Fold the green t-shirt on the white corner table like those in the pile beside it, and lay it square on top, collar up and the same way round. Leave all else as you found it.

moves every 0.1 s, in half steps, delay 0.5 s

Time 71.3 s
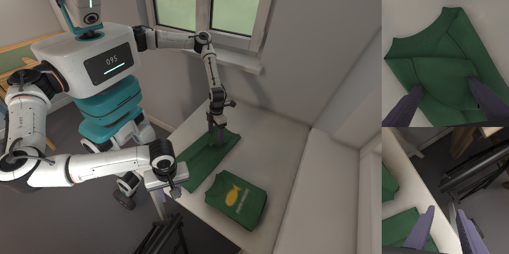C546 R483661316500600500404500472042e409588301 L533686406504599489539488409098e515586479

L503504494
L504504491
L504504491
hold
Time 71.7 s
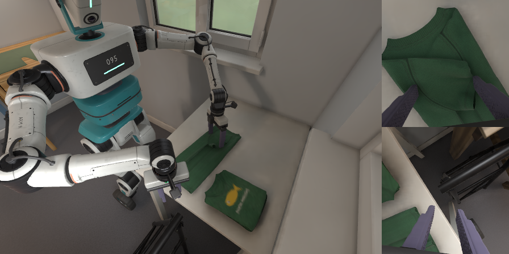C546 R483661316500600500404500472042e409588301 L534685403504599489539489409116e515586477

L501504497
hold
hold
L501480497497502499500
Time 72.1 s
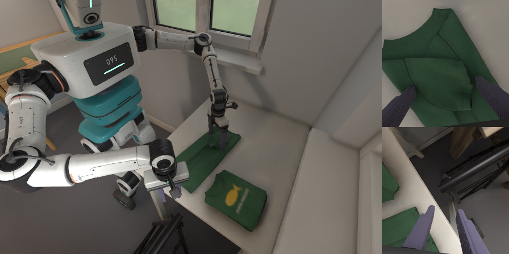C546 R483661316500600500404500472042e409588301 L535685402504599490539489409117e516586475

L501460497
L502462499497508499500e501476511
L500474500500516500500
L501480502502522499500
L501484506502526499490
L500484509504530498500
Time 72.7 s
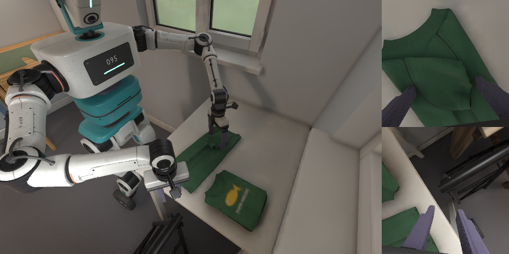C546 R483661316500600500404500472042e409588301 L535681401505599489538488408116e516585476

L502486512504534500481
L502488517504536500500
L503490521504534500471
L503490526504534498500
